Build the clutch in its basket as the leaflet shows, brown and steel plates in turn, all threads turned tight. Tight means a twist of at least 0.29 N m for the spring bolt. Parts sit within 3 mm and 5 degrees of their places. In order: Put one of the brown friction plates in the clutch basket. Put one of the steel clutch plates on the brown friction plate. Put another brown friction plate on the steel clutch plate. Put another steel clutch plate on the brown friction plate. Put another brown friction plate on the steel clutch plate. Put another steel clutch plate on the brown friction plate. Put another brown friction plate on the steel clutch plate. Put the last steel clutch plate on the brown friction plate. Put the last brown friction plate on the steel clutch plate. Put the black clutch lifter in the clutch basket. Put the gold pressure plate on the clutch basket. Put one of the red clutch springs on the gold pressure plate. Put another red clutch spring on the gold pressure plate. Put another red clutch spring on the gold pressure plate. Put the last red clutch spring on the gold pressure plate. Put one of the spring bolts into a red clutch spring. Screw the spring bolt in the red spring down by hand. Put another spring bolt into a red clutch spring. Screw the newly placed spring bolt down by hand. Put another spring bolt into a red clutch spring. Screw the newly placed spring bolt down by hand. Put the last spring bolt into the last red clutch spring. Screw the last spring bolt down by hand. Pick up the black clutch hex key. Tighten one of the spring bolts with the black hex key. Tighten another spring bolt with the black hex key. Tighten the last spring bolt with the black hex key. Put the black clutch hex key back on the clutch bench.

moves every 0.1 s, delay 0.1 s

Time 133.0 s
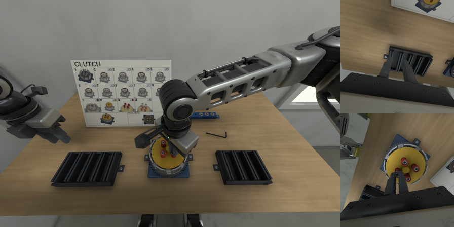C547 R504587293500600500439500579008e574518307 L411582300500600500600500500030e371527240 E500547

R501501500500561499500e499497500
R501501500500561499500
R501501500500561500500
R501501500500561500500e501499500
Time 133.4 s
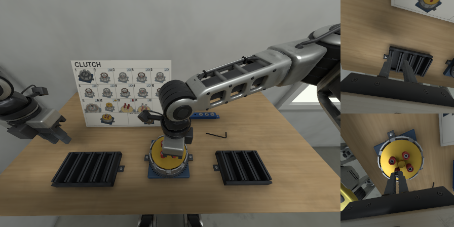C547 R504587293500600500524500597008e573517307 L411582300500600500600500500030e371527240 E500547

R501501500500561500500
R501501500500561500500e498497499
R501501500500561500500
R500501499500561500500
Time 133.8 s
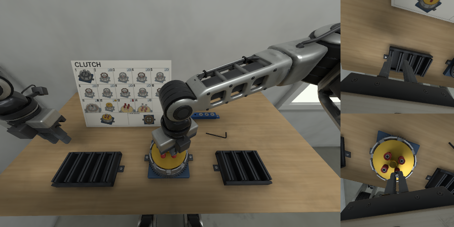C547 R504586293500600500595500531008e573515306 L411581300500600500600500500030e371527240 E500547

R500501499500561500500e501497501
R500501499500561501500
R500501499500561501500e499496499
R500501500499556501500
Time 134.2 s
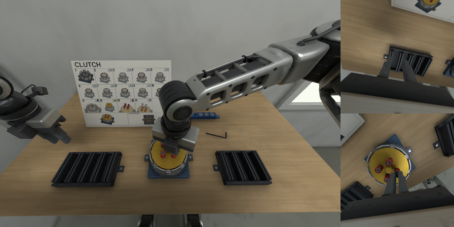C547 R504587293500600500589500455008e573515306 L411582300500600500600500500030e371527240 E500547

R500501500499536500500
R500501500500514500500
hold
hold
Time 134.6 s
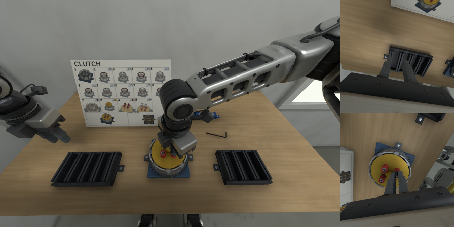C547 R504587293500600500553500415008e573514306 L411581300500600500600500500030e371527240 E500547

R500501500500475500510
R500500500500450500507
R499500500500439500500e501501501
R499499500500439500500
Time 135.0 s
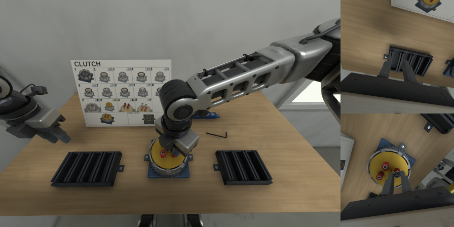C547 R504587293500600500579500438015e573515306 L411581300500600500600500500030e371527240 E500547

R500499500500439500500
R500499500500439500500
R500500500500439500500e501501500
R500500500500439500500
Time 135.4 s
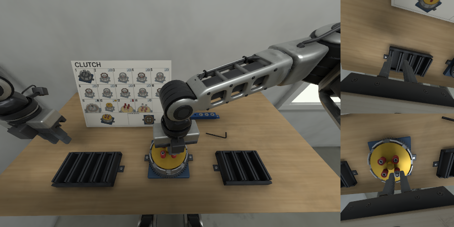C547 R504587293500600500594500534015e574516306 L411582300500600500600500500030e371527240 E500547

R500500500500439500500
R500500500500439500500
R500500500501439500500e499499500
R500500500501439500500
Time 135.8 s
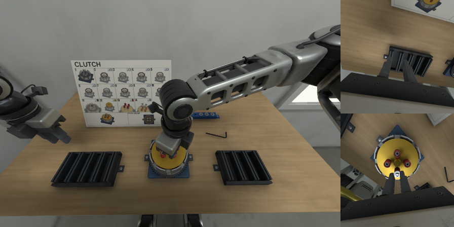C547 R504587293500600499532501595015e574517306 L411582300500600500600500500030e371527240 E500547

R500500500500439499500
R500500500500439499500
R500500500500439500500e501500500
R500500500500439500500
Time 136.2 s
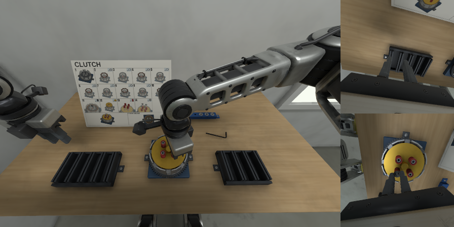C547 R504587293500600500456500590015e573518307 L411582300500600500600500500030e371527240 E500547

R501500500500440500500
R500500500500439500500
R500500500500439500500e500500500
R500500500500439500500
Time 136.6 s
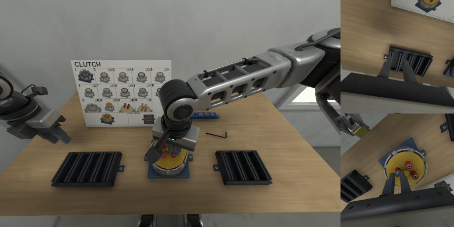C547 R504587293500600500402500522015e574518307 L411582300500600500600500500030e371527240 E500547

R500500500500439500500
R500501500500439500500
R500501500501439500500e500501500
R500502500501448500485
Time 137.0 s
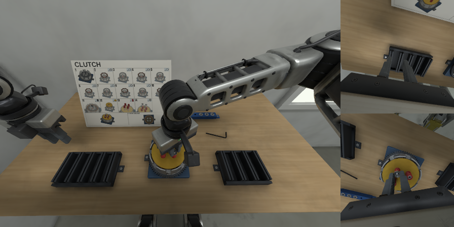C547 R504587293500600500422500437015e574519307 L411582300500600500600500500030e371527240 E500547

R500501500500489500500
R500501500499534500500e500499500
R500501500500556500500
R500501500500561500500
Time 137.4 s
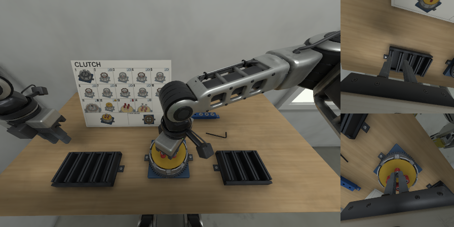C547 R504587293500600500428500431008e574519307 L411582300500600500600500500030e371527240 E500547

R500501500500561500500e499498500
R500501500500561500500
R500501500500561500500
R500501500500561500500
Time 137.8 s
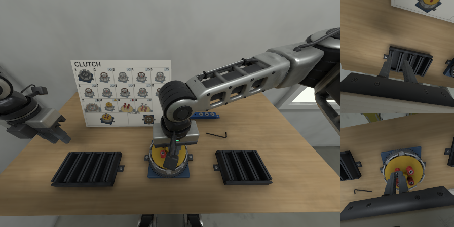C547 R504587293500600500400500502008e574518307 L411582300500600500600500500030e371527240 E500547

R500501500500561500500e500498500
R500501500500561500500
R500501500500561500500
R500501500500561500500
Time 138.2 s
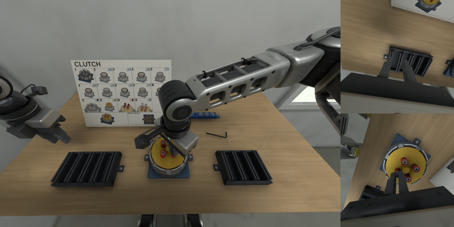C547 R504587293500600500448500586008e573518307 L411582300500600500600500500030e371527240 E500547

R501501500500561500500e501498500
R501501500500561500500
R501501500500561500500
R500501500500561500500e501499500
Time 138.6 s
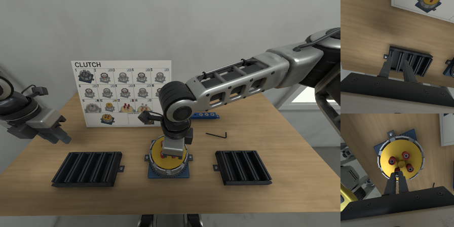C547 R504588293500600500535500594008e574519307 L411582300500600500600500500030e371527240 E500547

R500501500500561500500
R500501500500561500500
R500501500500561500500e501498500
R500501500500561500500
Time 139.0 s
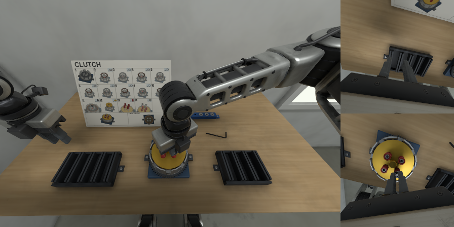C547 R504587293500600500595500531008e574518307 L411582300500600500600500500030e371527240 E500547

R500501500500561500500
R500501500500561500500e501498500
R500501500500561500500
R500501500500557500500
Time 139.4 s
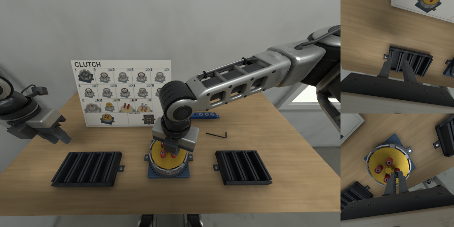C547 R504587293500600500589500455008e573517306 L411582300500600500600500500030e371527240 E500547

R500501500500536500500
hold
R500501500500502500500
hold
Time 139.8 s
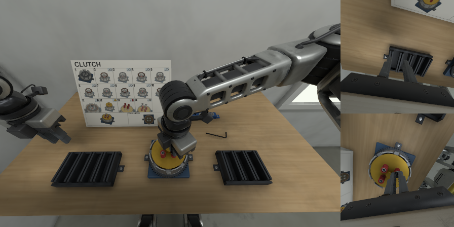C547 R504587293500600500553500415008e573517306 L411582300500600500600500500030e371527240 E500547

hold
R500500500500475500510e501498500
R500500500500450500506
R499499500500439500500
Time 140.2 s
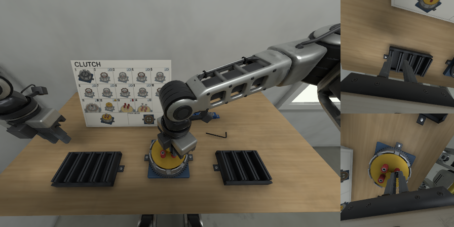C547 R504587293500600500563500423014e573517306 L411582300500600500600500500030e371527240 E500547

R499498500500439500500e500499500
R500499500500439500500
R500500499500439500500
R500500500500439500500
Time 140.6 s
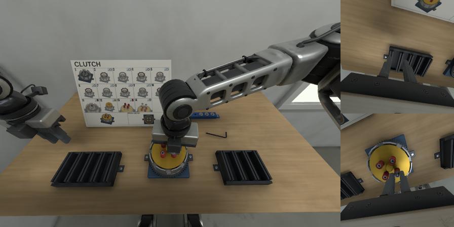C547 R504587293500600500599500512014e574517306 L411582300500600500600500500030e371527240 E500547

R500500500500439500500e500500500
R500500500500439500500
R500500500500439500500
R500500500500440500500
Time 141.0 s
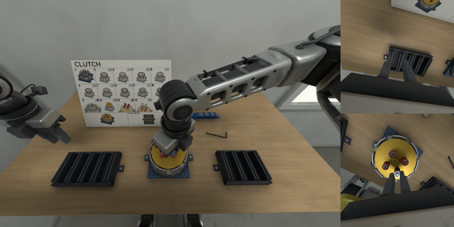C547 R504587293500600500561500579014e574517307 L411582300500600500600500500030e371527240 E500547

R501500500500440500500e500500500
R500500500500439500500
R500500500500439500500
R500500500501439500500
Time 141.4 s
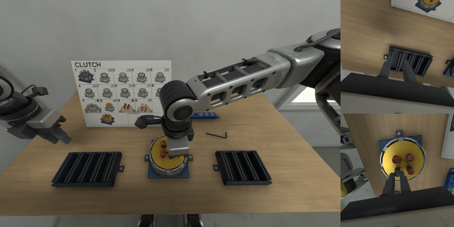C547 R504587293500600499477501597014e574519307 L411582300500600500600500500030e371527240 E500547

R500500501501439500500e500499500
R500500500500439500500
R500500500500439499500
R500500500500439500500
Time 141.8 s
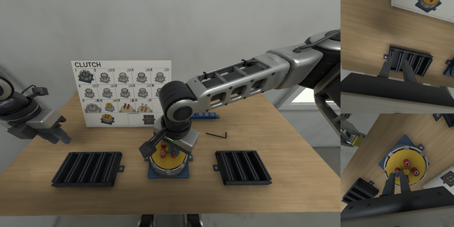C547 R504587293500600500410500543014e574519307 L411582300500600500600500500030e371527240 E500547

R500500500500439500500e501500500
R500500500500439500500
R500501500500439500500
R500501500500439500500e501501500
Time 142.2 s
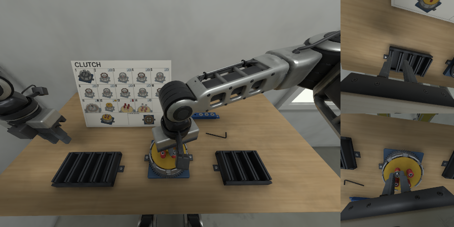C547 R504587293500600500416500446014e574520307 L411582300500600500600500500030e371527240 E500547

R500502500500448500485
R500501500500489500500
R500501500500534500500e500499500
R500501500500556500500
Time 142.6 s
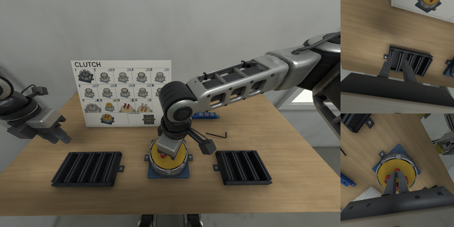C547 R504588293500600500451500413009e574520307 L411582300500600500600500500030e371527240 E500547

R500501500500561500500
R500501500500562500500e499499500
R500501500500561500500
R500501500500561500500
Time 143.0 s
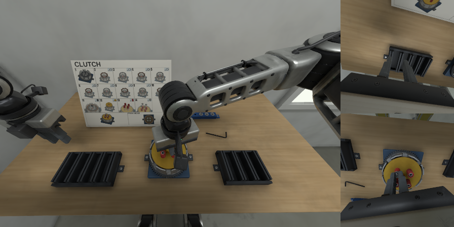C547 R504587293500600500402500480009e574519307 L411582300500600500600500500030e371527240 E500547

R500501500500561500500e499498500
R500501500500561500500
R500501500500561500500
R500501500500561500500
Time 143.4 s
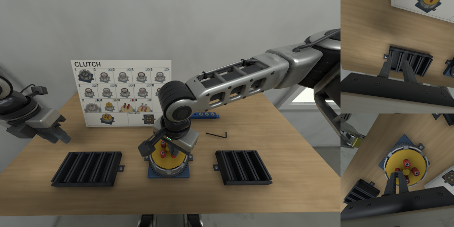C547 R504587293500600500431501573009e574519307 L411582300500600500600500500030e371527240 E500547

R500501500500561500500
R500501500500561500500e501499500
R500501500500561500500
R500501500500561500500
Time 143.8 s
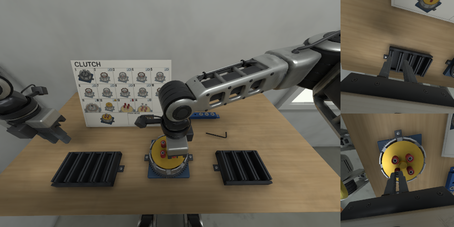C547 R504587293500600499514501599009e574519307 L411582300500600500600500500030e371527240 E500547

R500501500500561500500e501499500
R500501500500560500500
R500501500500560500500
R500501500500561500500e501499500
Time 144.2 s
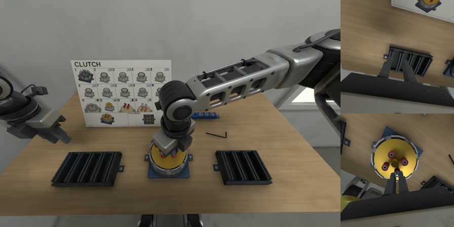C547 R504587293500600499579500561009e574519307 L411582300500600500600500500030e371527240 E500547

R500501500500561500500
R500501500500561500500
R500501500500561500500e500499500
R500501500500561500500
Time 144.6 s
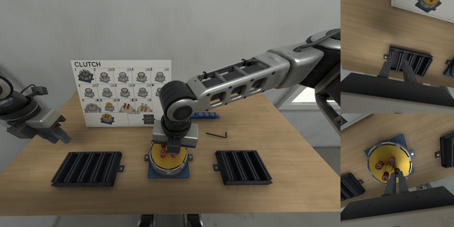C547 R504587293500600500597500476009e574519307 L411582300500600500600500500030e371527240 E500547

R500501500500557500500
R500501500500536500500
R500501500500514500500
hold
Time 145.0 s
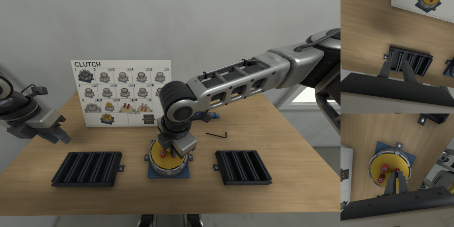C547 R504588293500600500553500415009e574518307 L411582300500600500600500500030e371527240 E500547

hold
R500501500500499500510
R500501500500499500507
hold
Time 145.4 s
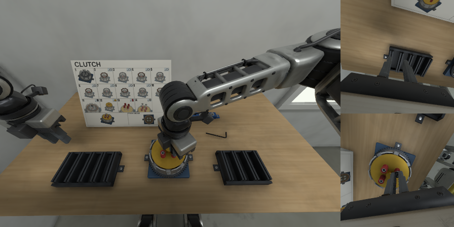C547 R504588293500600500552500415017e574519307 L411582300500600500600500500030e371527240 E500547

hold
R500499500
R500493500
R501486502501497500500
R506483510501483500500e509488496
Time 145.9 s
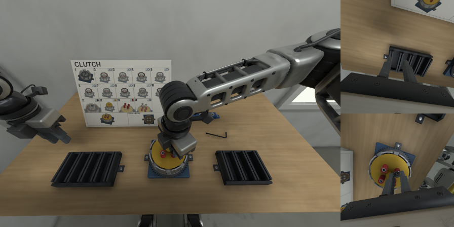C547 R504587293500600500553500415016e574518306 L411582300500600500600500500030e371527240 E500547

R512485520500467500500
R518496529499456500500
R521507534500451500500
R523513536500449500500
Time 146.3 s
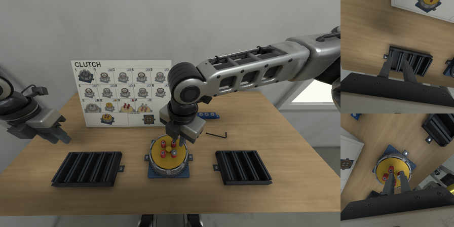C547 R509582300499600500583500444016e581516304 L411582300500600500600500500030e371527240 E500547

R523514537500448499500
R523515537500448499500e515507494
R523514536501448500500e511507495
R522513536501448500500e509507496
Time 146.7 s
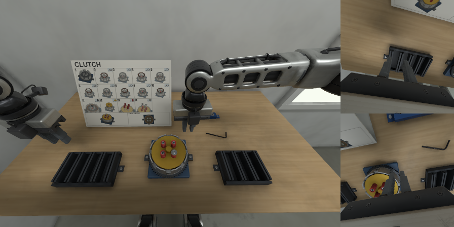C547 R520588318500600499597500525016e590521301 L411582300500600500600500500030e371527240 E500547

R523514536500449500500e507508497
R523514537500449500500e504508498
R522513537501448500500
R522513536501448500500
